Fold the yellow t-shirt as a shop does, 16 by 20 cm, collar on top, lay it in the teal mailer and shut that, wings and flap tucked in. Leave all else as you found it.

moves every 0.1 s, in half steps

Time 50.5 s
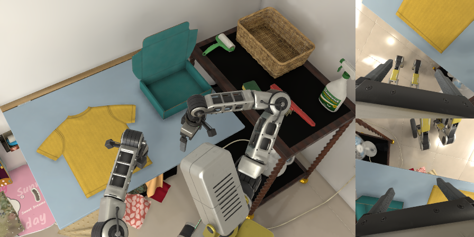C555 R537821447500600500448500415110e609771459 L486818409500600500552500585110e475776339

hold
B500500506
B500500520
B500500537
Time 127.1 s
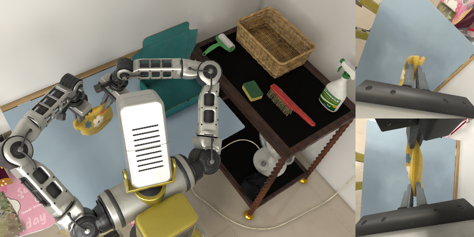C555 R453805471461592493427473562009e547755474 L432806454497600505418495558007e405748385

R500500500
R500500500 L497500500
hold
hold
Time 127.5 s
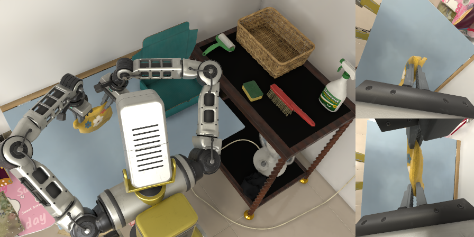C555 R453805471461592493426473562009e547755474 L432806454497600505419495558007e405748385

hold
hold
hold
hold
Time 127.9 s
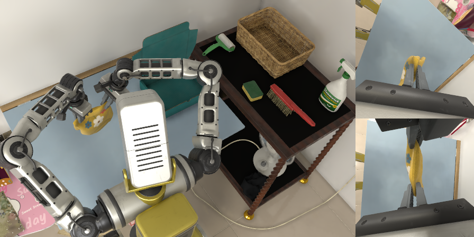C555 R453805471461592493426473562009e547755474 L432806454497600505418495558007e405748385

hold
hold
hold
hold
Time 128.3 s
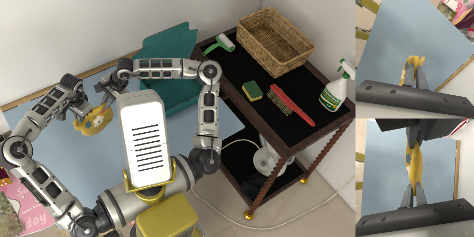C555 R453805471461592493426473562009e547755474 L432806454497600505418495558007e405748385

hold
B492500500
B478500500
B462500500
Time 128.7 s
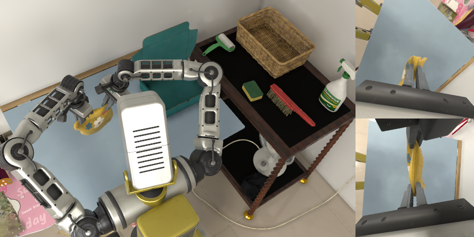C555 R455806468461592493426474562009e549755470 L434806451498600504418496558007e407748382

B451500500
B448500500
B451500500
B460500499
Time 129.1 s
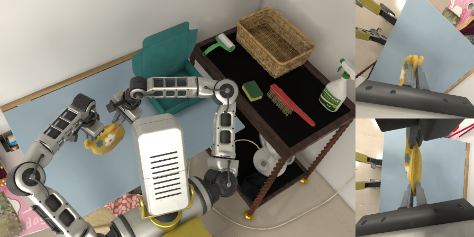C555 R467805449461592493426473562009e561755452 L446806432497600505419495558007e419748363

B475500499
B491500499
B500500495
B502500487
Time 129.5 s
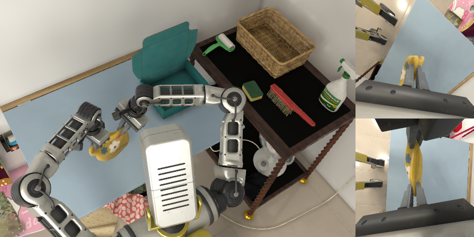C555 R472805444461592494427473563009e565755446 L450806427497600505419495558007e422748358

B501500478
R503498500 L503498500 B500500470
B500500461
B500500454
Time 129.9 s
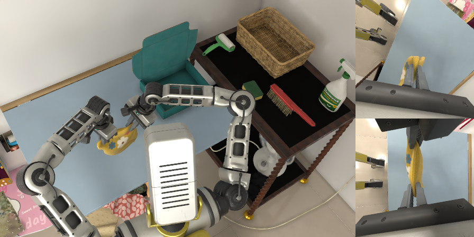C555 R481805448460592497433473569009e574755442 L458806434498600505424495565007e424748368

B499500447
R502500501 L500500500 B499500440
B500500434
L502500501 B500500430
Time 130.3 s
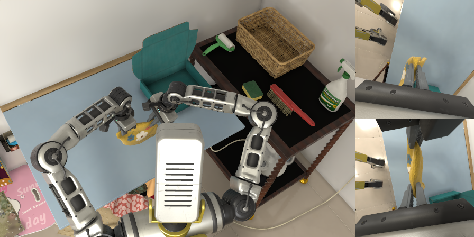C555 R501805454460592504446473580009e592755431 L476806444499600505438495578007e431748385

R503500500 B500500427
B500500424
B500500421
B500500419
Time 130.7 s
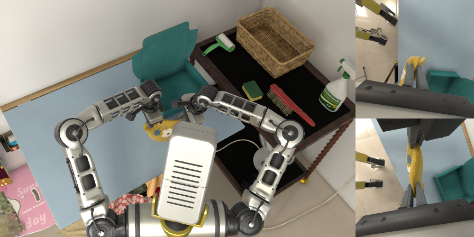C555 R525805456462592512464473589008e611755412 L498806451500600505455495589007e444748406

B500500420
B500500421
B500500423
B500500425
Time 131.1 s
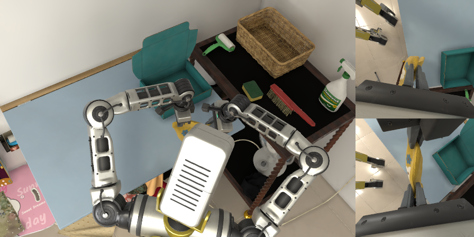C555 R553805452466592521487473595008e626755389 L525806454501600505478495597007e462748424

B500500429
B500500434
B500500439
B500500445
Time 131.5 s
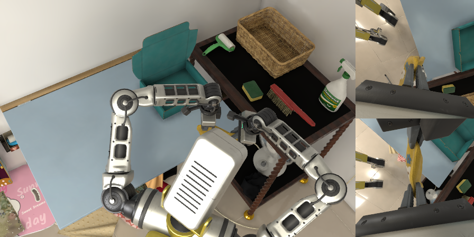C555 R578805442472592528509473596008e633755367 L552806451502600505501495600007e480748435

R499500502 B500500452
L497500500 B500500459
B500500467
B500500476
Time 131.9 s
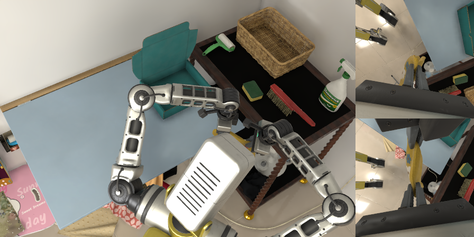C555 R590805435476592532522473594008e635755353 L565806446503600504514495599007e492748440

L499500502 B500500485
R499500502 B500500493
B505500498
L497500500 B515500500
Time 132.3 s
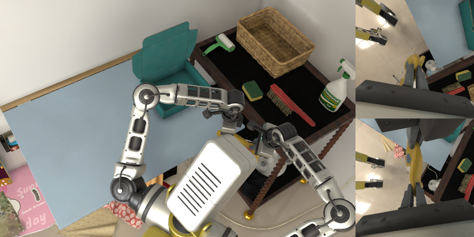C555 R593805433477592533525473593008e636755350 L569806445503600505517495598007e495748441

B528500500
R503502502 B539500500
B549500500
B556500500
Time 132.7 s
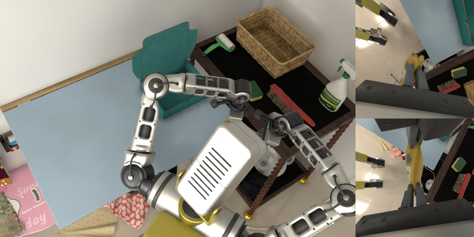C555 R600805444477592532525473593008e644755364 L575806457503600505517495598007e503748455

R502500501 B561500500
B562500500
B562500499
B559500499
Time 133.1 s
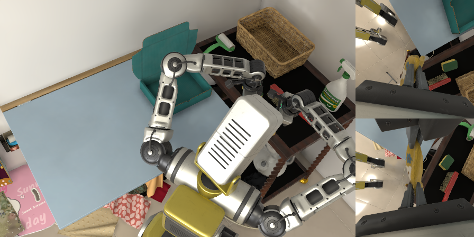C555 R616805470477592532525473593008e659755387 L592806482503600504517495598007e518748478

B553500500
B545500500
B536500500
B525500500
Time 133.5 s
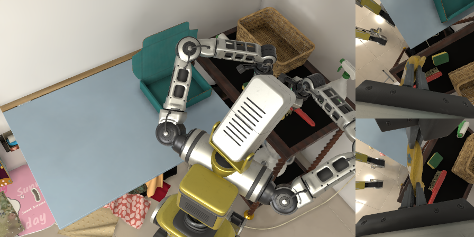C555 R628805488477592532525473593008e670755405 L603806500503600504517495598007e529748496

B512500500
B504500506
B504500521
B509500538
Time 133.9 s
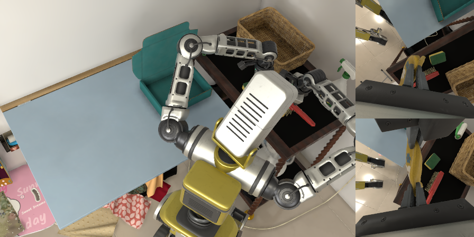C555 R628805492477592532523473593008e672755411 L603806503503600504516495599007e529748498

R499502504 L498502506 B513501551
B515501556
B513500551
B510500539
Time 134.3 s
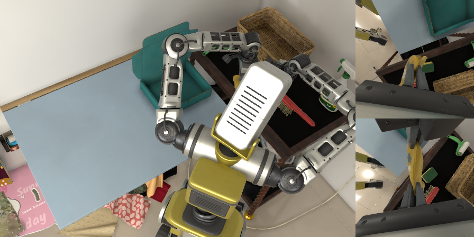C555 R614805508472592527507474596008e671755434 L587806515502600505499495600007e516748497

B505500521
L501500498
R504498498 B500500500
B501500502
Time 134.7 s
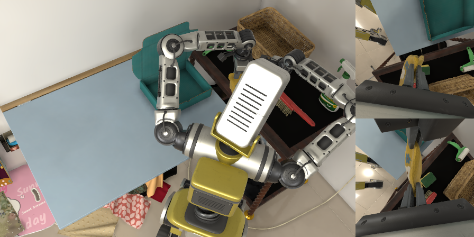C555 R610805511470592527504473596008e671755439 L584806517502600505495495600007e513748496

B502500505
B502500507
B502500509
B502500510
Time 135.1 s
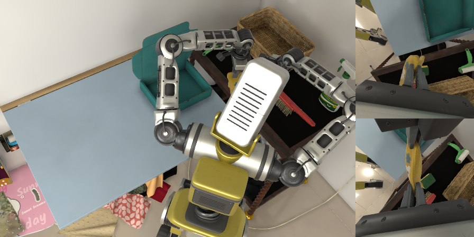C555 R609805512470592526502473596008e670755442 L582806518502600505493495600007e512748496

B503500511
B503500512
B503500513
B504500514
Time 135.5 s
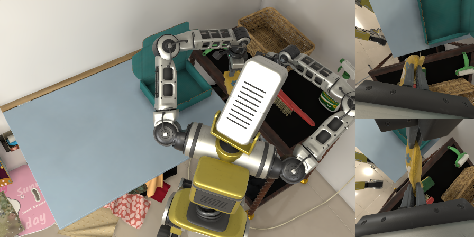C555 R606805515469592525499473596008e669755447 L579806520502600505490495599007e509748495

B504500515
B504500516
B504500517
B504500517
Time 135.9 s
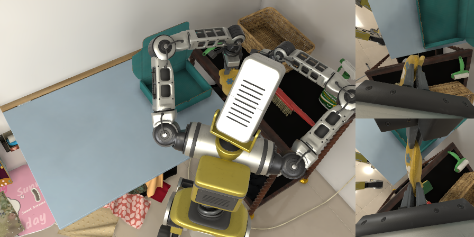C555 R600805519468592523493473596008e668755454 L573806522502600505485495599007e505748494

B504500517
R501500498 B504500517
B505500517
B505500517
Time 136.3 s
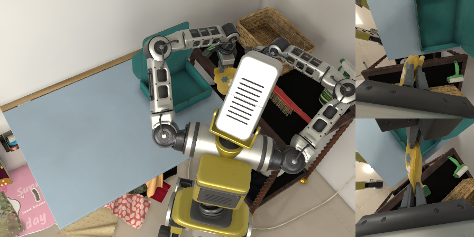C555 R595805522467592522488473596008e666755461 L568806525501600505479495598007e501748493

B504501517
B503501516
B504500515
B504499514
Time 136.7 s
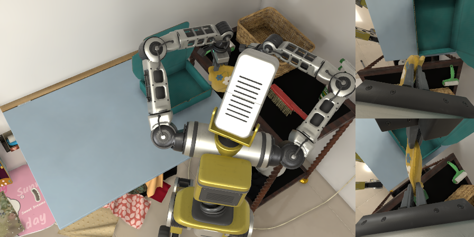C555 R590805526466592520484473595008e663755468 L562806526501600505475495597007e497748491

B503500513
B503500512
L498498499 B503500511
B502500509
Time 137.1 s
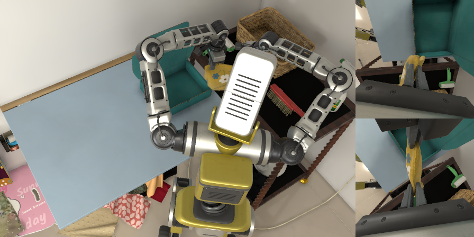C555 R586805528465592519480473594008e662755473 L558806528501600505471495596007e495748490

B502500507
B502500506
B501500505
B500500503
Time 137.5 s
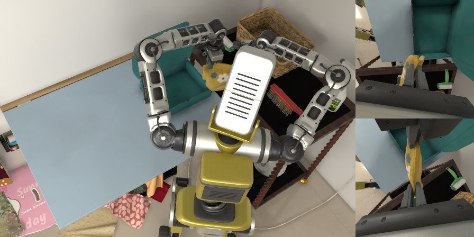C555 R584805529464592518478473594008e661755476 L556806528501600505469495595007e493748489

hold
hold
B501500501
B501500502
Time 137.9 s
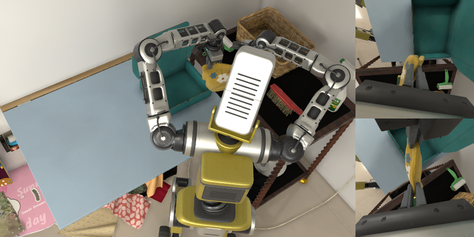C555 R583805529464592518478473594008e660755476 L556806528501600505469495595007e493748489

B501500502
L500500500 B500500502
B500500503
B501500504
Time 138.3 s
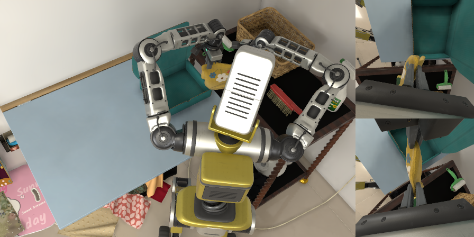C555 R583805529464592518477473594008e660755477 L555806528501600505468495595007e493748489

B501500505
B501500505
B501500505
B502500505
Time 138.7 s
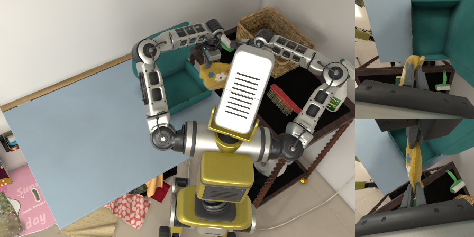C555 R581805530464592517476473593008e659755479 L554806529501600505467495594007e492748488

B502500506
B502500507
B502500507
B502500507
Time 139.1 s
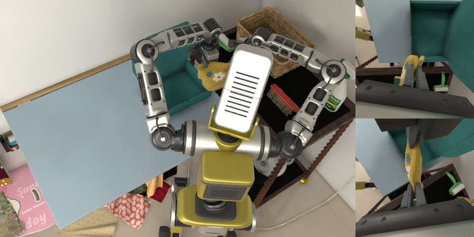C555 R579805531464592516474473593008e658755481 L551806529500600505465495593007e490748488

B502500507
B502500508
B502500508
B502500508
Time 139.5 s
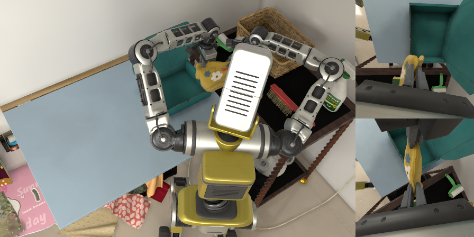C555 R576805532463592515472473592008e656755484 L549806530500600505463495593007e489748487

B502501509
B499500495
B495501481
R499502502500500500500 B495502479
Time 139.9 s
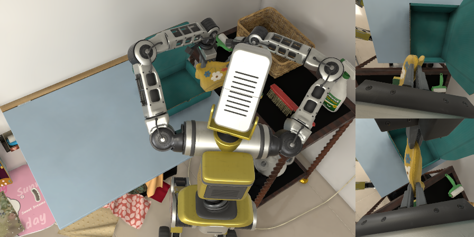C555 R577805532464592516473473592008e657755483 L550806529501600505464495593007e489748487

R502500501
hold
hold
hold
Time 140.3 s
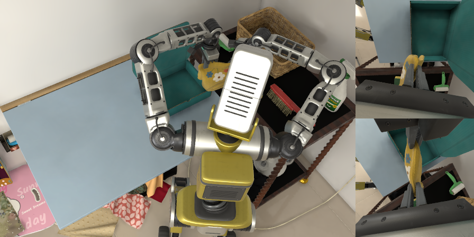C555 R579805531464592517475473593008e658755481 L552806529500600505466495594007e490748488

hold
hold
hold
hold
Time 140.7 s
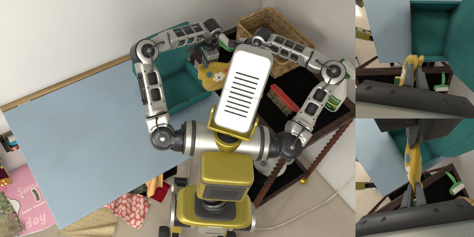C555 R579805531464592517475473593008e658755481 L552806529500600505465495594007e490748488

hold
hold
hold
hold
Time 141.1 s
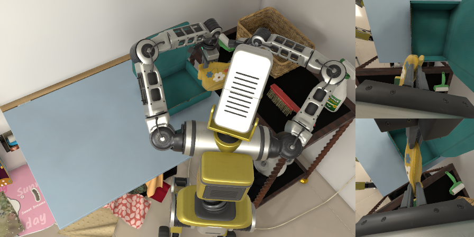C555 R579805531464592517475473593008e658755481 L552806529500600505465495594007e490748488

hold
hold
hold
B499500498
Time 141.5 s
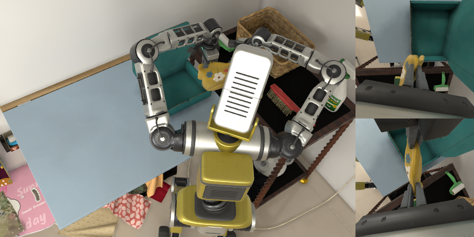C555 R579805531464592517475473593008e658755481 L552806529500600505465495594007e490748488

B498500494
R500500500 L500500500 B498500491
B498500492
B500500501
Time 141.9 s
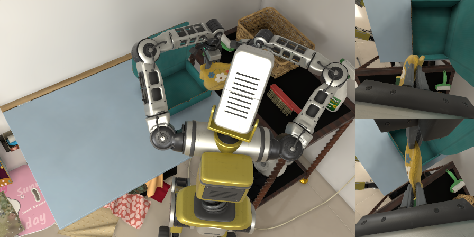C555 R581805530464592517477473594008e659755478 L554806529500600505467495594007e492748489

hold
R497500500 L496500502
L498500499
L501500498
